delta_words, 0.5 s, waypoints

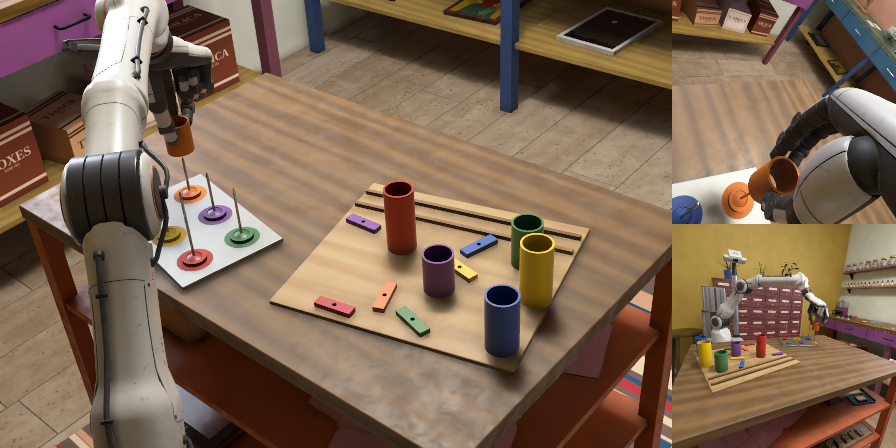R -348 749 1403, 0 100 0, 10 0 100, 38, tips 21 37 176, 34 96 178, 9 97 177, -14 60 79, -31 60 72. Base. Camera 902, -6 57 82, 100 10 0

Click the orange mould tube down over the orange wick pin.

R left 1 down 46 near 3 tipaway 0 close 15t504534489i498482495m499484494r500500500l501500500 B501499500
